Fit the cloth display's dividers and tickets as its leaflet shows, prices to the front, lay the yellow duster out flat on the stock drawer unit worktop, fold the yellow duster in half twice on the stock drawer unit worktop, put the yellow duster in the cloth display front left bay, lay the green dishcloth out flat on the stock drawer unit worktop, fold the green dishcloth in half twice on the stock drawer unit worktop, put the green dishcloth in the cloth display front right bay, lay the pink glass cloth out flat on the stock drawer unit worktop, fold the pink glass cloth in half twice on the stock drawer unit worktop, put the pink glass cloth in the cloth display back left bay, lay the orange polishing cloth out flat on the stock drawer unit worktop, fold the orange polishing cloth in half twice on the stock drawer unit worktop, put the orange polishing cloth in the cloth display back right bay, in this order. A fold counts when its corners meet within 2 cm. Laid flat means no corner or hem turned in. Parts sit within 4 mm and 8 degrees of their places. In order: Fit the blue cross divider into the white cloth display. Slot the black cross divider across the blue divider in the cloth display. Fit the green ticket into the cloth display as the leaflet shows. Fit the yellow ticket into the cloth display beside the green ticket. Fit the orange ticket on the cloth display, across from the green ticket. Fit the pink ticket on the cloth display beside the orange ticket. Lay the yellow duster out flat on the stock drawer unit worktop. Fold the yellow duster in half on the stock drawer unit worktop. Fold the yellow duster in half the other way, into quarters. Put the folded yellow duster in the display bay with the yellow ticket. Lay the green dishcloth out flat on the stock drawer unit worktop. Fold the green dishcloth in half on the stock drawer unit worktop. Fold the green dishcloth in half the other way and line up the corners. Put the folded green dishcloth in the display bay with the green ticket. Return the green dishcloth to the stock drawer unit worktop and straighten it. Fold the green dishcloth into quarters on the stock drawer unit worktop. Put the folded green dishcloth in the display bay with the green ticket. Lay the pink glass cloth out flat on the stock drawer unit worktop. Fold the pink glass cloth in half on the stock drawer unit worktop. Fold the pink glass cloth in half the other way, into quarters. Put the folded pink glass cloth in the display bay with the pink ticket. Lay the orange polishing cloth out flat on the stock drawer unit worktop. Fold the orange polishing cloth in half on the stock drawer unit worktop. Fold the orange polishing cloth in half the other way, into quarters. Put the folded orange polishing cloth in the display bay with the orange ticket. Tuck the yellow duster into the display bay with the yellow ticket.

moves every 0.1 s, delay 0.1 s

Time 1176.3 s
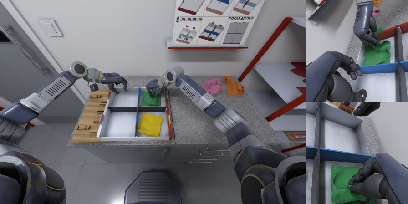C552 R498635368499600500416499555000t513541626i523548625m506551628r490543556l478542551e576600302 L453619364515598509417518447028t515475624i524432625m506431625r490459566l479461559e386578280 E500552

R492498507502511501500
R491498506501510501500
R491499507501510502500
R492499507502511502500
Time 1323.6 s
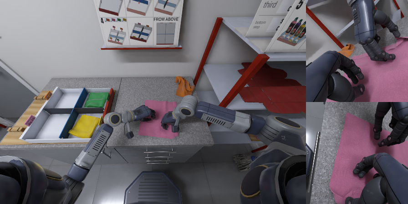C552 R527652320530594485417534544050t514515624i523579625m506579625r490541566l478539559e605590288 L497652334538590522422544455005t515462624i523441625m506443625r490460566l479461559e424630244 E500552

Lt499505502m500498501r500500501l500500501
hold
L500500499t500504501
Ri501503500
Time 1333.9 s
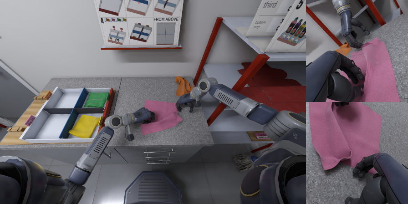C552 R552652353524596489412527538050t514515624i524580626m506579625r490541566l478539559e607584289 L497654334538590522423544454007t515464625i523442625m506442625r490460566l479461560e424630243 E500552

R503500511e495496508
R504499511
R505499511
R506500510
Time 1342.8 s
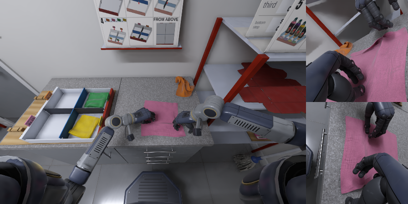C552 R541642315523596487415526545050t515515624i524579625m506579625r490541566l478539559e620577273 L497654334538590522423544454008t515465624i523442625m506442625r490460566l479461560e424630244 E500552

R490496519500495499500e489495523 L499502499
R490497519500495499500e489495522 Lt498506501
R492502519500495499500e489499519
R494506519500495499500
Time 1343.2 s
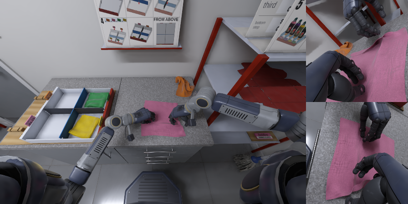C552 R536642325526596489412528537050t515515624i524579625m506579625r490541566l478539559e614575285 L497654334538590522423544454007t515464625i523442625m506442625r490460566l479461560e424630243 E500552

R495506519500495499500
R496507519500495499500 Lt498506501
R496508519500495499500
R496508518500495499500
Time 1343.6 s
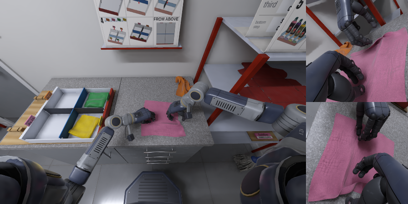C552 R535645334528595490409530530050t515515624i524579625m506579625r490541566l478539559e608577291 L497654334538590522423544454008t515465625i523442625m506442625r490460566l479461560e424630243 E500552

R497510513500496499500
R498513509500497499500
R499513504e495504504
R500510500e498502501
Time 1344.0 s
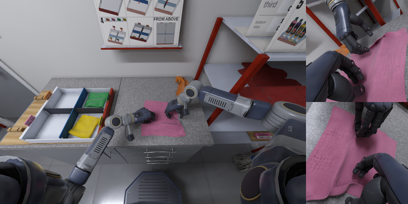C552 R534650338530595491409531526050t515515624i524579625m506579625r490541566l478539559e605579295 L497654334538590522423544454008t515465625i523442625m506442625r490460566l479461560e424630243 E500552

R500505499
hold
hold
hold
R502500500
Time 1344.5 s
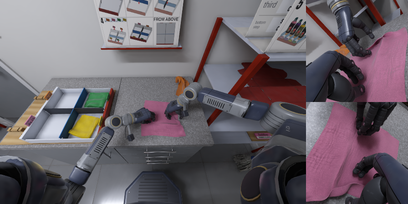C552 R534652338530595491409531526050t515515624i524579625m506579625r490541566l478539559e605580295 L497654334538590522423544454008t515465625i523442625m506442625r490460566l479461560e424630243 E500552

R504500501
R507499501
R509499501
R509499502 Lt498507500
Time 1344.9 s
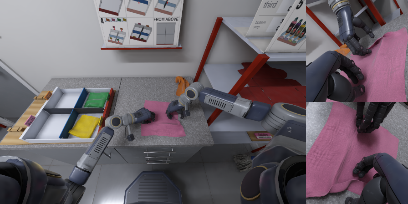C552 R537652339530595492409531526050t515515624i524579625m506579625r490541566l478539559e606580293 L497654334538590522423544454008t515465625i523442625m506442625r490460566l479461560e424630243 E500552

R509500502
R510500501
R510499501 Lt498506501
R509499502
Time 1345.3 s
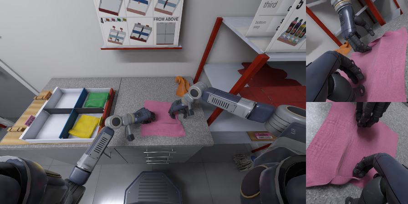C552 R541652340530595491408531526050t515515624i524579625m506579625r490541566l478539559e608580291 L497654334538590522423544454009t515466623i523442625m506442625r490460566l479461560e424630243 E500552

R509500502 Lt498505502
R509500501
R509500501 Lt499504502
R509499502e503497498
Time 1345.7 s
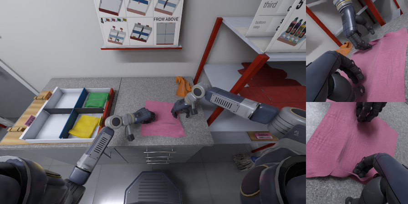C552 R545652341530595492409531526050t515515624i524579625m506579625r490541566l478539559e609580289 L497654334538590522423544454008t515465624i523442625m506442625r490460566l479461560e424630243 E500552

R509499502e503497498
R509500501e503499497
R509500501e502500496
R509500501e502499497
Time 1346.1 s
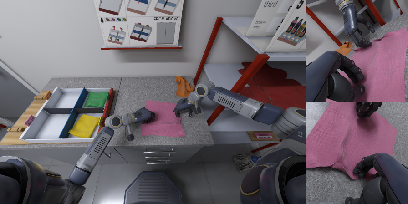C552 R549652342530595491409531526050t515515624i524579625m506579625r490541566l478539559e611579288 L497654334538590522423544454008t515465624i523442625m506442625r490460566l479461560e424630243 E500552

R509500502
R510499502
R509499502
R507499501
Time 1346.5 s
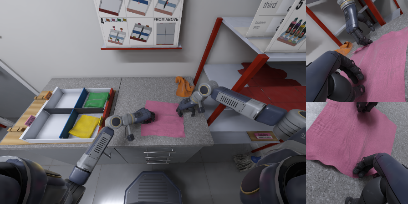C552 R554652343530595491409531526050t515515624i524579625m506579625r490541566l478539559e612579286 L497654334538590522423544454008t515465624i523442625m506442625r490460566l479461560e424630243 E500552

R504499501
R502500500
hold
hold
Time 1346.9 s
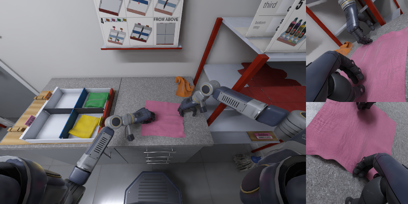C552 R555652344530595491409531526050t515515624i524579625m506579625r490541566l478539559e612579286 L497654334538590522423544454008t515465624i523442625m506442625r490460566l479461560e424630243 E500552

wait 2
R500494499500501501500
R500488499501503502500t501501500i500499500m500499500
R499483499501506502500
R497483501501508503500t500504500i500496500m500496500
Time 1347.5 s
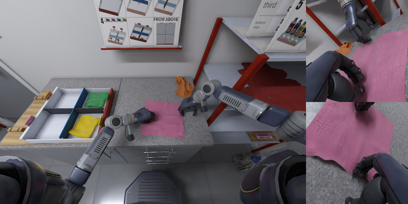C552 R555649343528596491409529529049t515515624i524579625m506579625r490541566l478539559e614578284 L497654334538590522423544454008t515465624i523442625m506442625r490460566l479461560e424630243 E500552

R493489508502511504500t500503500i500499500m500499500
R489496514503514505500t500508499i499496499m500496499r500500498l501500499e498501503
R487500517503516505500t500504500i500495500m500495500r500499500l501500500
R487500517503516505500t500507500i500491500m500491500
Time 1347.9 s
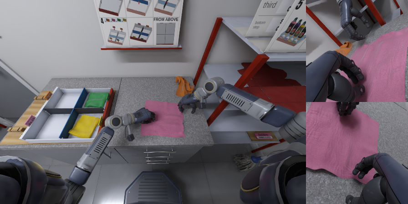C552 R552645347521597490413523543042t515519624i524576625m506576625r490541566l479539559e614578284 L497654334538590522423544454008t515465624i523442625m506442625r490460566l479461560e424630243 E500552

R487500517503516505500t500501500i500500501m500500501r500500501l500500501 Lt499504501
R488501516504516505500t500507499i499498499m500498499r500501499l500500499
R491503513504516504500t500505500i500495500m500495500r500501500l500500501
R493505510505516503500t500509500i500490500m500490500e498504500
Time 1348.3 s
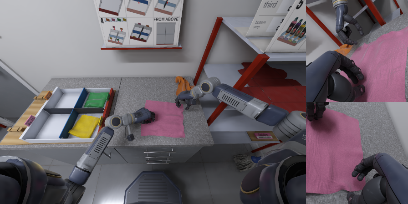C552 R546646355510599491427514567030t515526624i523571625m506571625r490541565l479539559e611581286 L497654334538590522423544454007t515464624i523442625m506442625r490460566l479461560e424630243 E500552

R494507509505516503500t500508501i500489501m500489501r500500501l500500501e498505500
R494508509504516503500t500503499i500499499m500499499r500499500e497508499
R495510507504513503500t499500500i500497499m500497499e496511499
R496513504503509502500t500500499i500497500
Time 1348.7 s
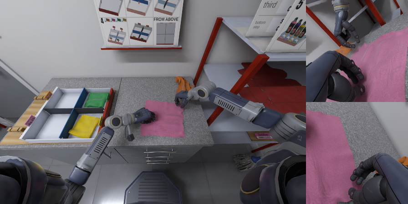C552 R543649360503600495445506583014t515533624i524562625m506562625r490540566l479539560e610585286 L497654334538590522423544454007t515464624i523442625m506442625r490460566l479461560e424630243 E500552

R498513501t501508498i499493499m500494499r500500498l500500498
R499510500501501500500t500501500i500498500m500498500r500501500l501500500 Lt499505501
Rt500501501i500499500m500498501r500500501l501500500
R501501499t500497501m500501501r500500501l500500501
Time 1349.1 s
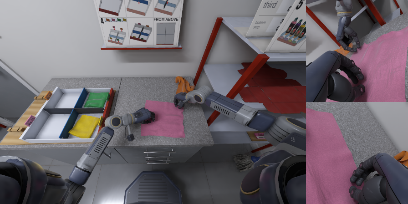C552 R542654361502600497449504586005t516537623i523557625m506558624r490540565l479539559e609588285 L497654334538590522423544454007t515464624i523442625m506442625r490460566l479461560e424630243 E500552

Rt501507498i499496499m500496499r500500498l500500499
Rt500501500i500499500m500499500r500501500l499500500
Rt499500501i501501500r500500501l500500501
R499500500t500502500i500499500m500499500r500500501l501500500
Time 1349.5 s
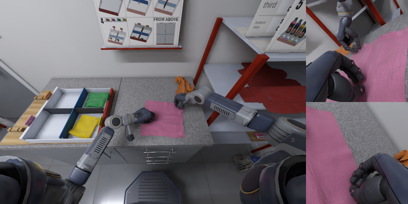C552 R542654361502600497449504586003t516538623i523555625m506556625r490541565l478539559e609588285 L497654334538590522423544454007t515464624i523442625m506442625r490460566l479461560e424630243 E500552

Rt499499501i500501501m500501501l501500500 L499501499
R499501499m500501500
R500501499
hold
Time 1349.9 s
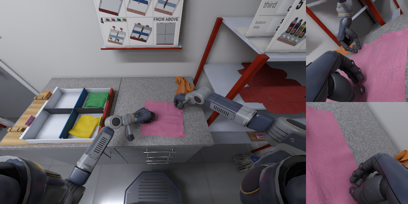C552 R542655361502600497449504586006t515536625i523557626m506557625r490540566l479539559e609588285 L497654334538590522423544454008t515465624i523442625m506442625r490460566l479461560e424630243 E500552

R500500499 L499500499t500505500
R499501501i500500499 L499500497
R499501504 L499501495
R500501505i501501500 L500501494
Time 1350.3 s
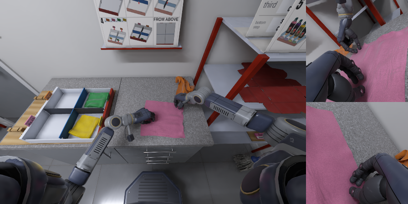C552 R542655361502600497449504586006t515536625i523556625m506557625r490540566l479539559e609588285 L497654333538590523423544454009t515466624i523442625m506442625r490460566l479461560e424630243 E500552

R500500505 L500500494t500503501
R500500505t500501500i501502501 L500500494
R500500505 L500501494t500502501
R500500505 L499501494t501502501
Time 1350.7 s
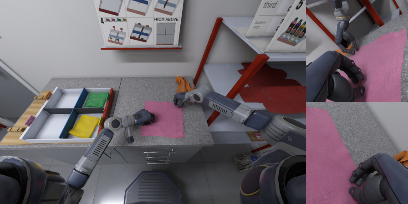C552 R542655364502600497449504586005t515536625i524557625m506557625r490540566l479539559e607588287 L497654331538590523423544454009t514466624i523442625m506442625r490460566l479461560e423630241 E500552

R500501504 L499500494t501502501
R499501502i500502500 L500500496
Lt501502501
R500500500
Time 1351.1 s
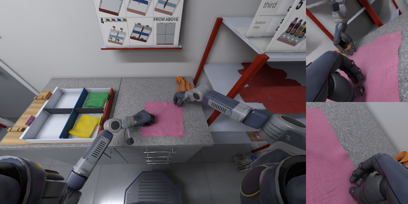C552 R542655366502600497449504586005t515537625i524557625m506557625r490540566l479539559e607588288 L497654330538590523423544454008t514465624i523442625m506442625r490460566l479461560e422629240 E500552

Ri500502501 Lt502502501
Rt500499499
hold
Ri500502501
hold
Rt500500501
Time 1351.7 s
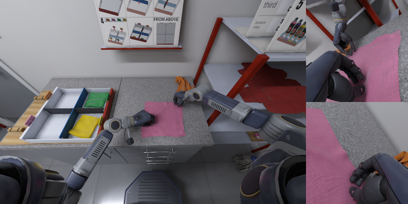C552 R542655366502600497449503586007t515536624i524557626m506557625r490540566l479539559e607588288 L497654329538590522423544454007t515464624i523442625m506442625r490460566l479461560e422629240 E500552

R500499499 L500499499
R500494499 L500494499
R500487499 L499488499t500503501m500499500
R499481499500501501500i500499500 L499481500t499500500
R500479498t500498499i500501499m500503500 L498479501499497501500t499501500i500497501m500497500
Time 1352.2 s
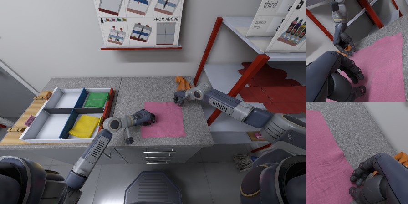C552 R542650366501600497450503586007t515536625i524559626m506557625r490540566l479539559e607586288 L496649329538590522423544454010t516467625i523442625m506441625r490460566l479461560e422629240 E500552

R501482497501503500500 L496482504497492503500t499500499i500497500m500498500
R502486496502505500500t500496500i500504500m500505501 L493485508496488504500t500503499i500496500m500496500
R502488495502506501500i500503500m500503500e505496496 L493486510496486504500
R502489495502506501500t500495500i500504500m500504500e505496496 L492487510496486504500t500504500i500496500m500496500
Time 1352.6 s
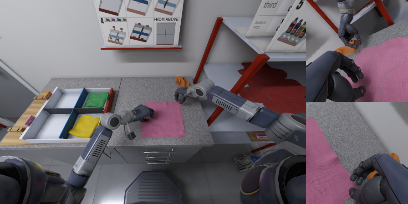C552 R543644365500600499455501590014t515533624i524562626m506562625r490540566l479539559e610584286 L494642333529593523429537440016t515469624i523438625m506437625r490460566l479461560e428631242 E500552

R503489495502506501500 L492487510496486504500
R502489495501506501500t500495500i500504500m500504500 L492487510496486504500t500504500i500496500m500497500
R501489495501505501500i500503500m500503500 L492487510497486504500
R502488495502505500500t500497500i500504500m500504500 L492487511497486504500t500503500i500497500m500497500
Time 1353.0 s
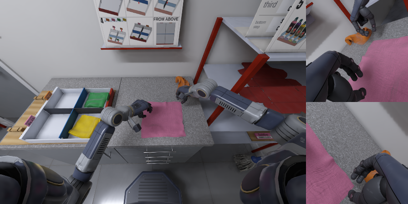C552 R544639363499600501463498593023t514527624i524566625m506566625r490540566l479539559e612583284 L490637338519596522441529424024t515473624i523434625m506434625r490460566l479461560e428631249 E500552

R502489495502506500500 L493488511496486504500t500502500
R501490493502507501500 L495490512495486504500
R500491491501507500500 L497492513495485503500
R500492490501507500500 L498493514495485502500
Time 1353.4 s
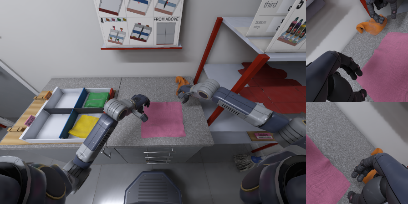C552 R545635360499600504473496596027t514526624i524568625m506568625r490540566l479539559e613584281 L487633343509598518458520411027t515474624i523432625m506432625r490460566l479461560e425627263 E500552

R499493490501507500500e501499498 L498494515495486502500
R499492489501507500500 L499495515495487502500
R500492489501507500500 L499495515495486502500
R500493490501507500500 L498495514495487502500
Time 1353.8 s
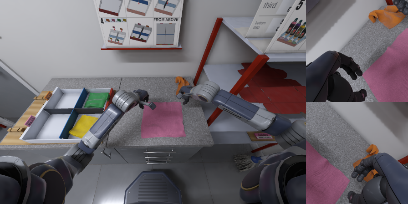C552 R545632356499600506484494598028t514526624i524568625m506568625r490540566l479539559e614585280 L487631350503599511478511403027t515474624i523432625m506432625r490460566l479461560e426622276 E500552

R500494493501505500500 L498496510496490501500
R499496495500503500500 L499498506497493500500
hold
L499499500
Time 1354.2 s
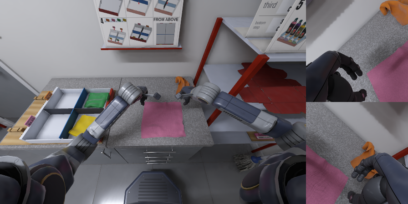C552 R545630354499600507489493599028t514526624i524568625m506568625r490540566l479539559e614586279 L486630353501600506489506401027t515474624i523432625m506432625r490460566l479461560e428619282 E500552

R499499499 L499499499
hold
B498499500
B489495500
B476488500
